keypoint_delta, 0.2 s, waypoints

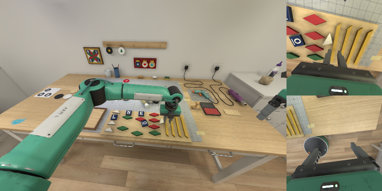R 532 302 249, -1 100 0, 100 1 -3, 110. L 151 498 382, 0 100 0, 100 0 -9, 21. Base. Camera 563, 0 61 79, 100 0 0

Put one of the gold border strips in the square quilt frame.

R501499501502501500502500500 L502502499500500501500500501 B500500500
